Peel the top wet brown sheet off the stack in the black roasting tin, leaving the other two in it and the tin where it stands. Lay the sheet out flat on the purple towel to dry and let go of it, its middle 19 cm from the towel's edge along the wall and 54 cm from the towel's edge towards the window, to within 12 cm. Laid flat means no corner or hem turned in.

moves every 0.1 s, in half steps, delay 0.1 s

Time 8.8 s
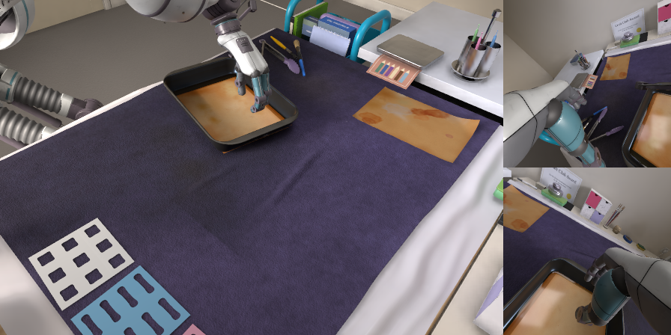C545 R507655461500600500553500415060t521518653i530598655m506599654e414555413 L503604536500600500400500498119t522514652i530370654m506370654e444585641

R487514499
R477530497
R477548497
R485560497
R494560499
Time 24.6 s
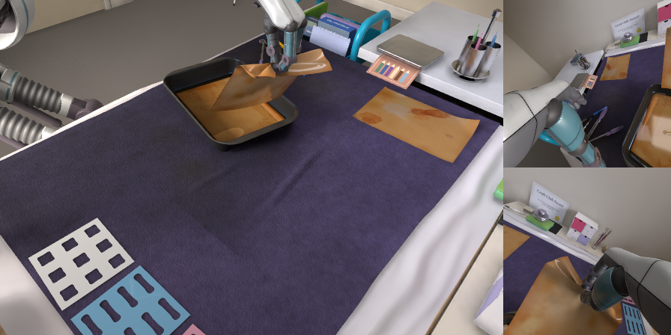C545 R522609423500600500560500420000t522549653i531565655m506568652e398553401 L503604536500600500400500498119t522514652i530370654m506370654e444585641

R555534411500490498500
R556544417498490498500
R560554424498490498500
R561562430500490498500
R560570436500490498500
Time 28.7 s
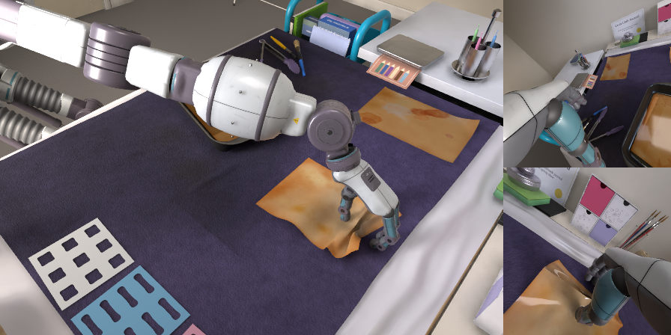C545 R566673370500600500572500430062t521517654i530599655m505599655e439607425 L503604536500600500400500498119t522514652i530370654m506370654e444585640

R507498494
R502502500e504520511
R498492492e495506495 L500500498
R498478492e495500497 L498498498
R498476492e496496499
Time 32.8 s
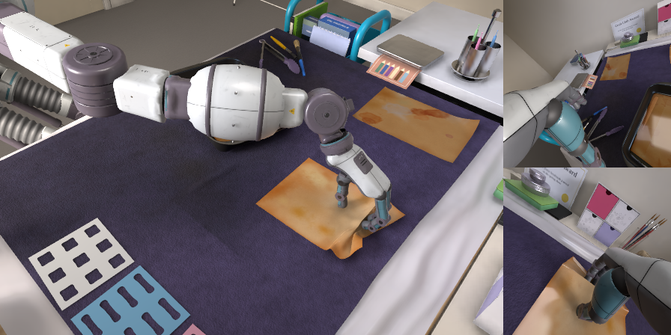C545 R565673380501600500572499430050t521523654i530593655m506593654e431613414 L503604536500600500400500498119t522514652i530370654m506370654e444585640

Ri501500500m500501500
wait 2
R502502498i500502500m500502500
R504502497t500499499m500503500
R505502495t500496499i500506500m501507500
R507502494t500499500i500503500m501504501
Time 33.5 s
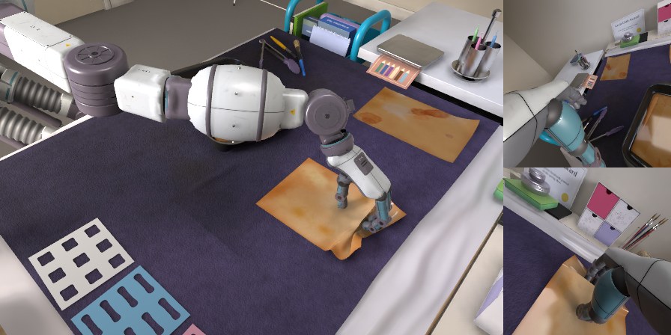C545 R566673380501600500572499430051t521522653i530594655m506594654e432613415 L503604536500600500400500498119t522514652i530370654m506370654e444585640

R505502495t500496500i500504500m500507501
R505500497i500501500m500501500
R505500495t500494500i500505500m499503500
R505500495t500498500i500503500m500499500
R505502493t500496500i500506500m500503500
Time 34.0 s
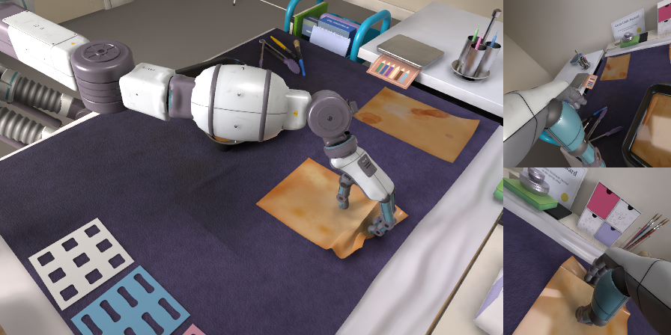C545 R567673378501600500572499430061t521517653i530598654m506600655e434613418 L503604536500600500400500498119t522514652i530370654m506370654e444585640

R505500495t500499500i500501500m500501500
R505500497t500496500i500504500m500504500
R505500497t500499500i499500500m500501500
R505500495t500496500i500503500m500504500
R505500495t501499500i500501500m500501500
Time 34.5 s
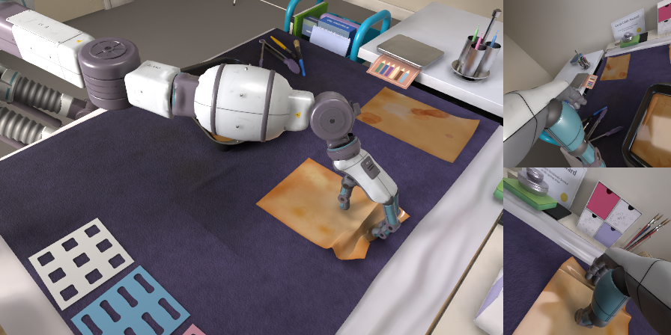C545 R568673377501600500572500430070t521513653i530604655m506603655e436613421 L503604536500600500400500498119t522514652i530370654m506370654e444585640

R505500495t501495500i500504500m500504500
R505500495t500493500i500506500m500507500
R505500495t500490500i500509500m500510500
R505500497t500489500i500511500m500511500
Rt500490500i500510500m500510500
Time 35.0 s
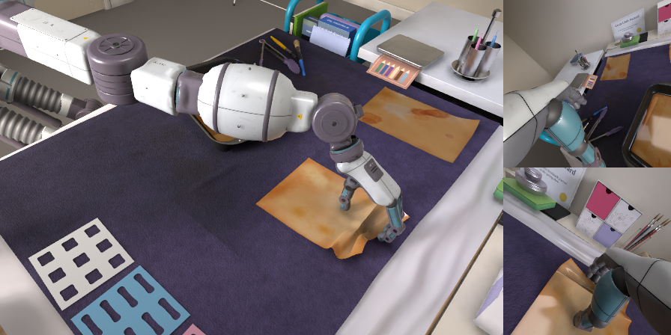C545 R570673375501600500572500430084t521506653i530611655m506611655e439614426 L503604536500600500400500498119t522514652i530370654m506370654e444585640

Ri500506500m500506500
R500500498
hold
hold
hold
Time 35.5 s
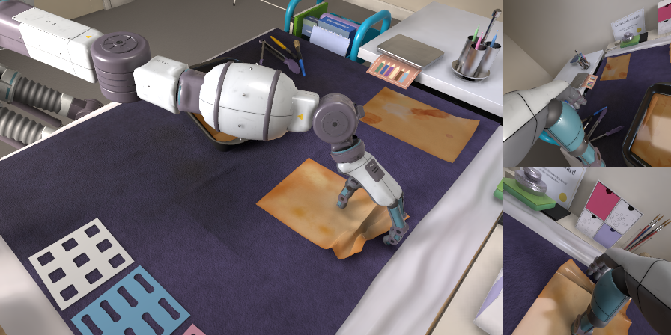C545 R570673375501600500572499430104t521496653i530620655m506620655e440614427 L503604536500600500400500498119t522514652i530370654m506370654e444585640

hold
R498494500t500504500i500497500m500497500
R496488503t500507500i500493500m500493500
R495482503t500510500i500490500m500490500
R493482504t500511500i500489500m500489500
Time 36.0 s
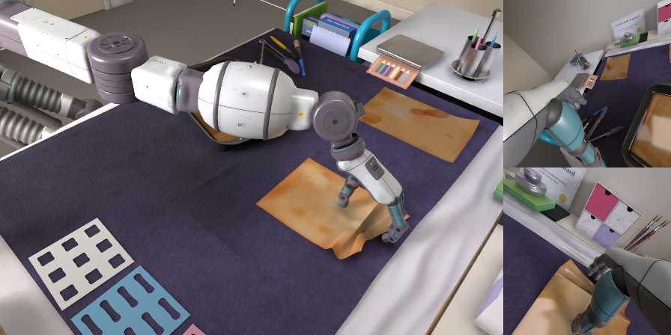C545 R570672376501600500572499430094t521501653i530615655m506615655e439613426 L503604536500600500400500498119t522514652i530370654m506370654e444585640

R493480504t500511500i500489500m500489500
R491476504t500511500i500489500m500489500
R489474504t500502500i500498500m500499500
R484472501t501511499i500493499m500496499
R481474498t500501500i500498500m500498500
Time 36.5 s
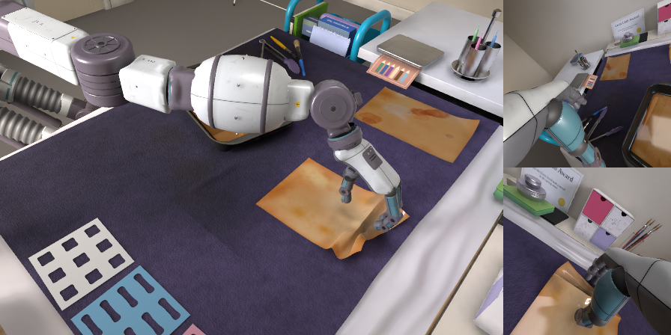C545 R567666377501600500572499430068t521514653i530602655m506603655e435610418 L503604536500600500400500498119t522514652i530370654m506370654e444585640

R476478493t500503500i500497500m500495500
R473488487t500507500i500494500
R474498481t500501500i500499500m500499500
R476512481t500499500
R483520485
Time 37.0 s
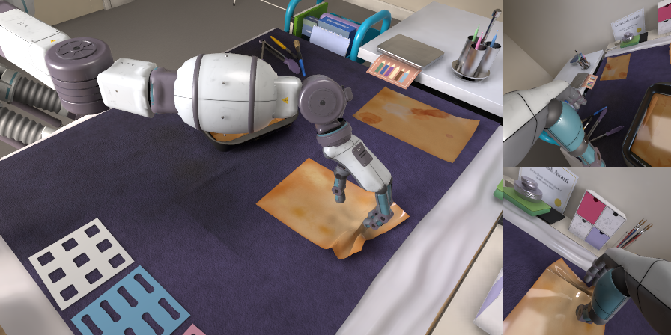C545 R560662374501600500572499430056t522521653i530596654m506598654e427608409 L503604536500600500400500498119t522514652i530370654m506370654e444585640

R488524490
R493524495e494516493
R495522497e493518495
R497520496
R500518498
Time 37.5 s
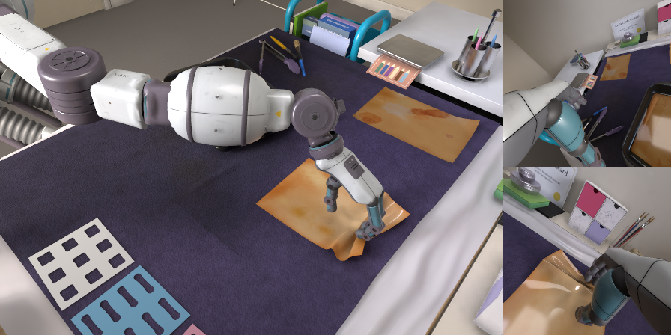C545 R558668372501600500572499430060t521518653i530598654m506599654e424611405 L503604536500600500400500498119t522514652i530370654m506370654e444585640

R500518500
R500520500
R500520500t500498500i500502500m500502500
R502514500t500495500i500506500m500506500
R504506497t500498500i500502500m500503500
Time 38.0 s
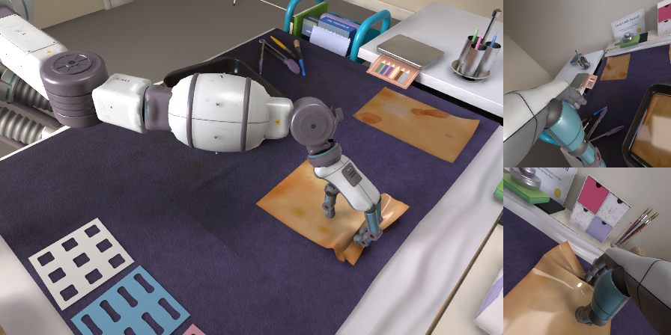C545 R558673371501600500572499430061t521517653i530598654m506599654e424613406 L503604536500600500400500498119t522514652i530370654m506370654e444585640

R505502495t500496500i500505500m500505500
R505502495t500499500i500503500
R507502493t500495500i500507500m500507500
R507502494t500499500i500504500m500503500
R505502495t500496500i500507500m500506500
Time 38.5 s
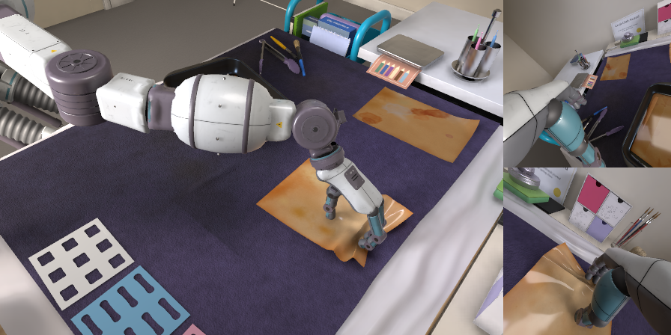C545 R559673370501600500572499430073t521512653i530605654m506606654e425613407 L503604536500600500400500498119t522514652i530370654m506370654e444585640

R505500495t500498500i500501500m500503501
R505500495t500495500i500503500m500507501
R505502495t500498500i500499500m500505501
R505502495t500495500i500503500m500507500
R507502494t500498500i500501500m500503500
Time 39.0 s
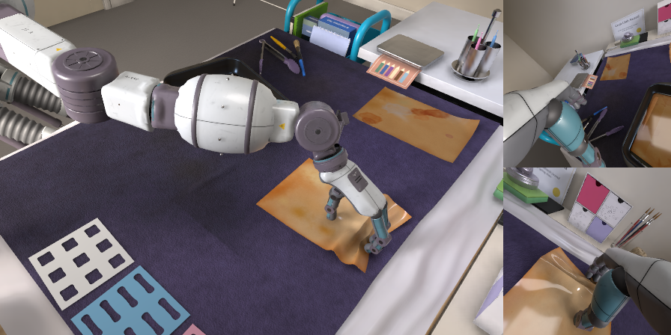C545 R560673369501600500572499430082t521508653i530609654m506612655e428613410 L503604536500600500400500498119t522514652i530370654m506370654e444585640

R507500494t500495500i500505500
R505500497t500493500i500507500m500503500
R505500495t500490500i500510500m500506500
R505500495t500490500i500510500m500508500
Rt500493500
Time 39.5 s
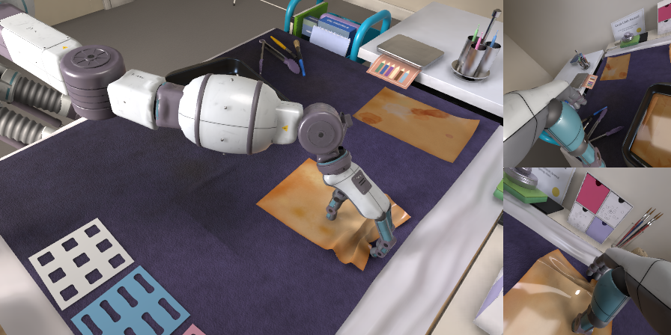C545 R562674367501600500572500430100t521498653i530619655m506619655e430614413 L503604536500600500400500498119t522514652i530370654m506370654e444585640

hold
hold
hold
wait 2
R498482500
R494462501
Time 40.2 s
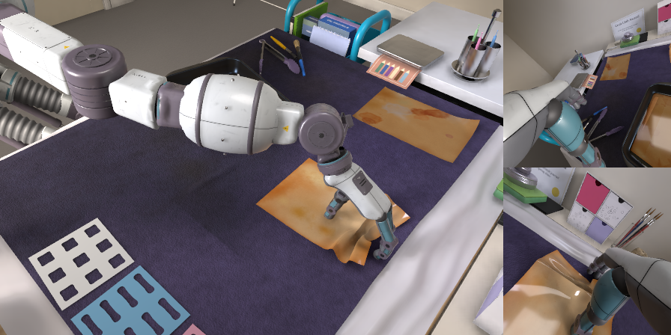C545 R562674367501600500572499430110t521493653i530624655m506623655e431614414 L503604536500600500400500498119t522514652i530370654m506370654e444585640

R487442499
R476432493
R459424482
R445424473
R431430461e429478435
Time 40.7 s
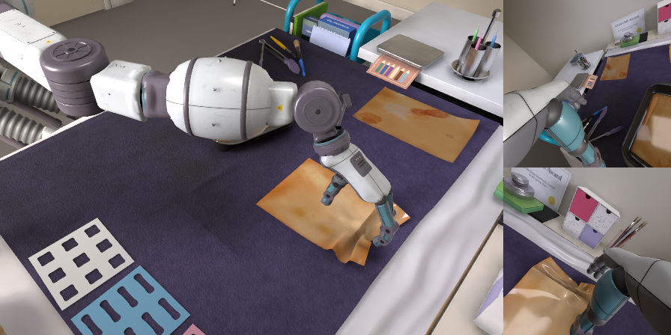C545 R557659366501600499572499430110t521493653i530624655m506623655e424606405 L503604536500600500400500498119t522514652i530370654m506370654e444585640

R423440455e425486436
R418454448e422490439
R415464446e421492443
R422474449
R431482455
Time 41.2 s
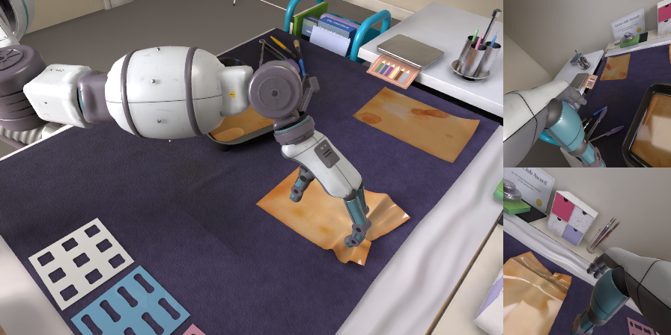C545 R537644354501600499572499430110t521493653i530624655m506623655e403602389 L503604536500600500400500498119t522514652i530370654m506370654e444585640

R446488464
R460494474
R479498486
hold
hold
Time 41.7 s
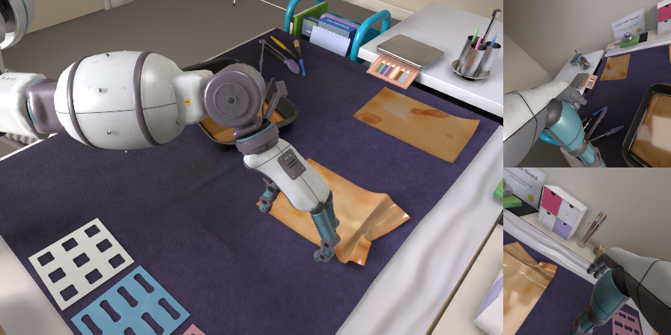C545 R524641346501600500572499430110t521493653i530624655m506623655e391602382 L503604536500600500400500498119t522514652i530370654m506370654e444585640

hold
R500500498
hold
R500500500
hold
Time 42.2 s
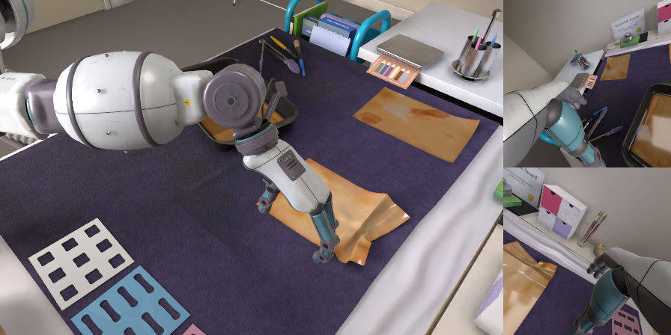C545 R523641345501600500572500430110t521493653i530624655m506623655e391602382 L503604536500600500400500498119t522514652i530370654m506370654e444585640

hold
hold
hold
hold
hold
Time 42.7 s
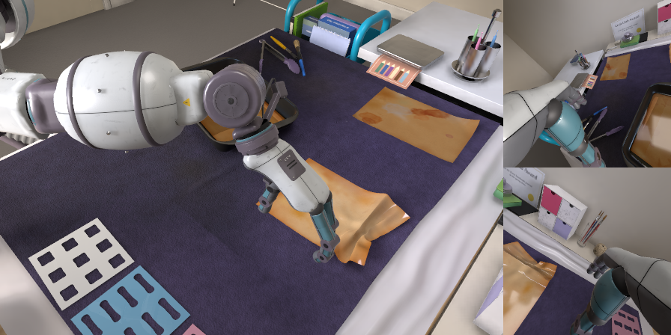C545 R524641345501600500572500430110t521493653i530624655m506623655e391602382 L503604536500600500400500498119t522514652i530370654m506370654e444585640

hold
hold
hold
hold
hold
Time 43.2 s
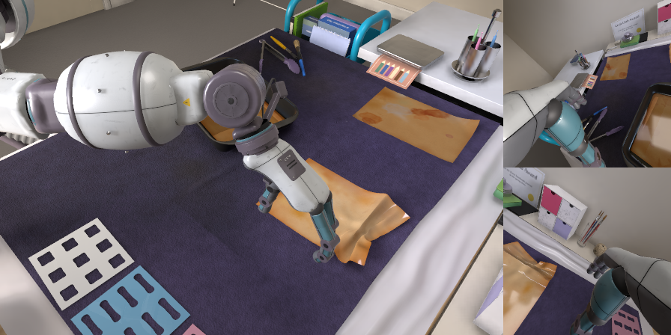C545 R524641345501600500572500430110t521493653i530624655m506623655e391602382 L503604536500600500400500498119t522514652i530370654m506370654e444585640

done
